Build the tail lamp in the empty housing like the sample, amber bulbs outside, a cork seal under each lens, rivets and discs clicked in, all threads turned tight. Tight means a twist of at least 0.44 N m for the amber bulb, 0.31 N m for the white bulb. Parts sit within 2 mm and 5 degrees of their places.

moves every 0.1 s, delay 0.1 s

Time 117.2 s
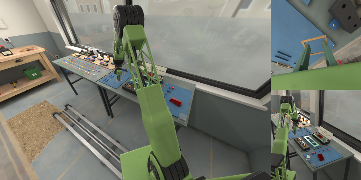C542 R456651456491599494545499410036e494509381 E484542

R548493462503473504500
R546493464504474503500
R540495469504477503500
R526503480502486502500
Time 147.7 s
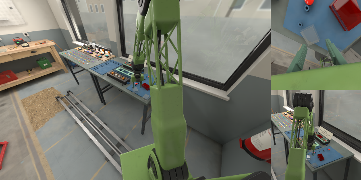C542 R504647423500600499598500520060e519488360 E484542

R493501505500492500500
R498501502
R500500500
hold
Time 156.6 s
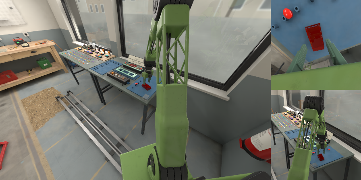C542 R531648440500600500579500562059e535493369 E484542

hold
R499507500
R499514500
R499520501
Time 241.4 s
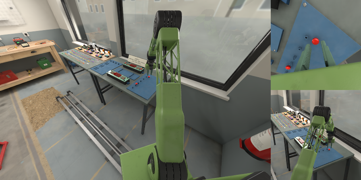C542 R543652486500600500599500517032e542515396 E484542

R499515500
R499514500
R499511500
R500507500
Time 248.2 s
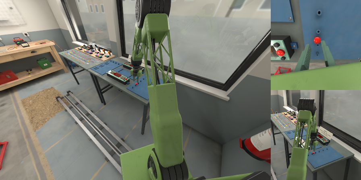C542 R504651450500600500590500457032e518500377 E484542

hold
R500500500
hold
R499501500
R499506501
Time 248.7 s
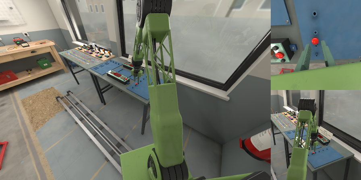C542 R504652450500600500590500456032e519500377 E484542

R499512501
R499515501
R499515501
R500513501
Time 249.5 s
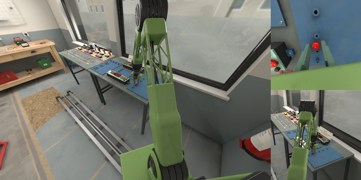C542 R504660451500600500590500456032e517504382 E484542

hold
hold
hold
hold
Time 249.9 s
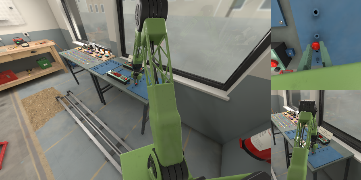C542 R504660451500600500590500456023e517504382 E484542

hold
R501490500500500500490
R500480500
R500469500
R497465502500499500500
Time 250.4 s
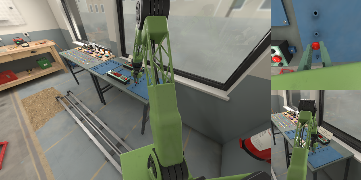C542 R504652451500600500590500456023e518500378 E484542

R486464509499493500500
R472468518498486499500
R459481527498480499500
R450493532498477500500
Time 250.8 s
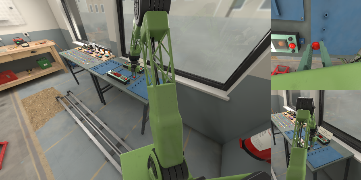C542 R496640456501600498595499469023e516498374 E484542

R446500536498475501500
R445501536498474501500
R445501535499474501500
R444502536499475501500
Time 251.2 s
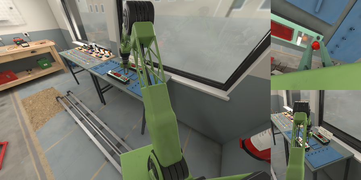C542 R470639473502600495599499511023e500511385 E484542

R445502536500475501500
R445502536500475501500
R445502536501476501500
R445502537501476502500
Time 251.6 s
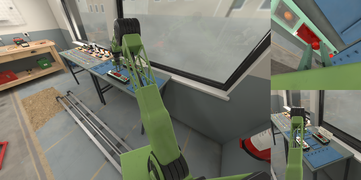C542 R449639486502600495590500543023e489523393 E484542

R444502537502476502500
R446503537503477502500
R452509532503480502500
R463515526503484502500
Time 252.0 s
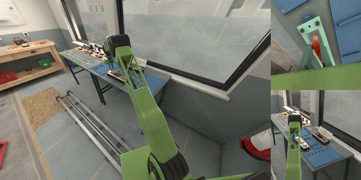C542 R425640502502600498570500571023e476542403 E484542

R479516515502491502500
R493514505
R501509501
R501507500
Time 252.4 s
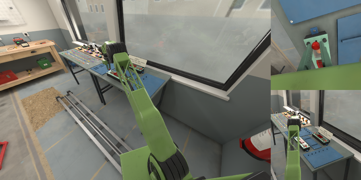C542 R418647507500600500562500579023e469555408 E484542

R500504500
hold
hold
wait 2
R500502500
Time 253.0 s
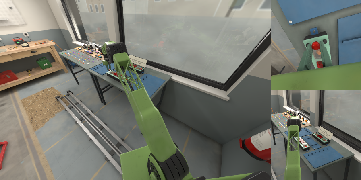C542 R418648507500600500562500578023e469555408 E484542

R500504500
R500506500
R500505500
R500504500
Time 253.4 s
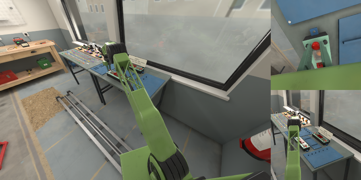C542 R418649507500600500562500578023e469556408 E484542

R500504500
hold
hold
R500500500
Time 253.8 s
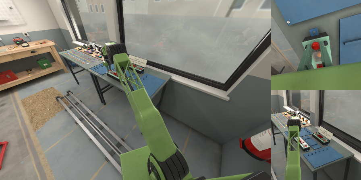C542 R418651507500600500562500578023e469556408 E484542

hold
R500500500499500500510
R501500500499500500504
R501500501500500500500
hold
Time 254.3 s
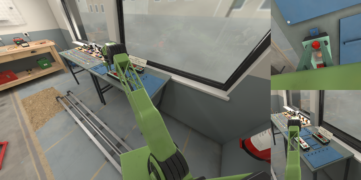C542 R418651507500600499562501578027e469557409 E484542

hold
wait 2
R500498500
R500495500
R500491500
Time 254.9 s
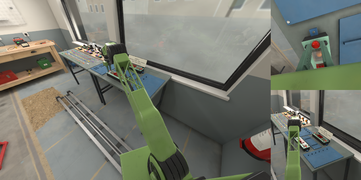C542 R418650507500600499562501578027e469557409 E484542

R499488500
R499493500
R500502500500500500473
R500507500
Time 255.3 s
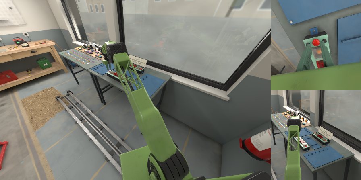C542 R418647507500600499562501578027e469556408 E484542

R500505500
hold
hold
hold
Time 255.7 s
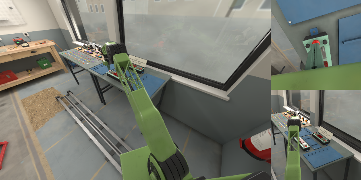C542 R418649507500600499562501578000e469556408 E484542

hold
hold
R500506499
R500512499
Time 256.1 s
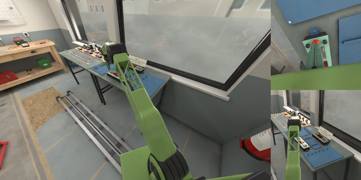C542 R418649507500600499562501578000e469556408 E484542

R500513500
R500510500501500500500
R500512500
R500515500
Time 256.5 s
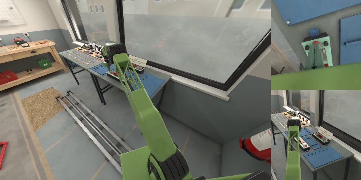C542 R418652508500600501562500578000e469557409 E484542

hold
R500513500
R500503500
R501492500
R504485498
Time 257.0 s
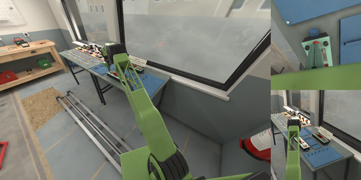C542 R418652507500600500562500578000e469556408 E484542

R509483493
R522490482
R535495472
R547496463
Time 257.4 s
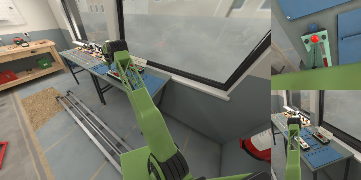C542 R425647502500600500562500578000e475543403 E484542

R552499458
R556499456
R555499456
R555500457
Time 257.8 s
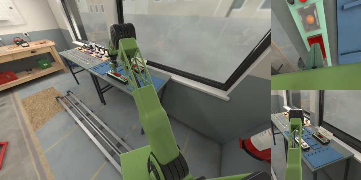C542 R444646487499600501562500578000e485526394 E484542

R554499458
R549500462499500499500
R540502468
R526507480
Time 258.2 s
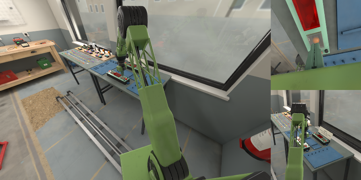C542 R469646467500600501562500578000e500508382 E484542

R514510490
R504513497
R501512499
R500511500
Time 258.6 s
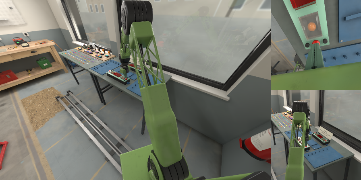C542 R474650463500600500562500578000e501509383 E484542

R500510500
R500511500
R500515500
hold
R500513500
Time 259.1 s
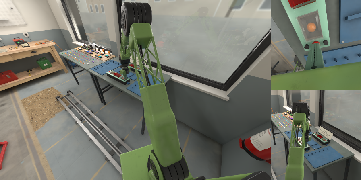C542 R474652463500600501562499578000e501509384 E484542

R500503500
R500493500
R500490500
hold
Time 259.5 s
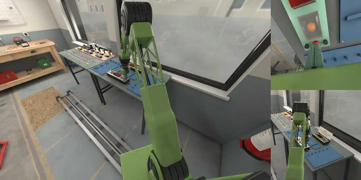C542 R474650463500600500562500578000e501508383 E484542

hold
hold
R500487500
R501473498
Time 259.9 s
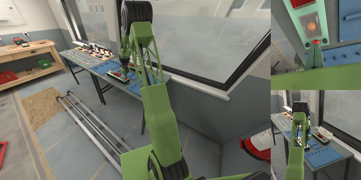C542 R474648462500600500562500578000e502507381 E484542

R503459491
R504452485500500500540
R505449482500500500540
R505452482500500500540
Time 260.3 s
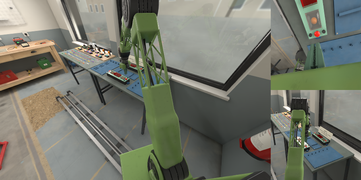C542 R476631458500600500562500578008e505499373 E484542

R504465487500500500540
R502477491499500500540
R501490496499500500540
R500497499500500500540
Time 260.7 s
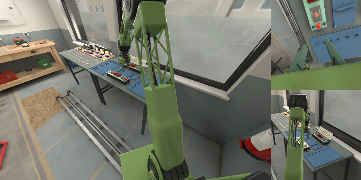C542 R477617453500600500562500578071e509491361 E484542

R500501501500500500533
hold
R500500500
hold
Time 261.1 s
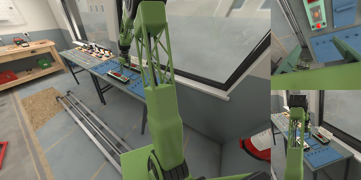C542 R477617453500600500562500578104e509491361 E484542

hold
hold
hold
hold
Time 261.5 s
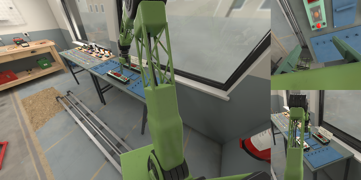C542 R477617453500600500562500578104e509491361 E484542

hold
hold
hold
hold
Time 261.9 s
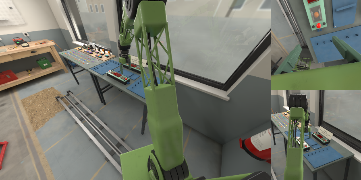C542 R477617453500600500562500578104e509491361 E484542

done
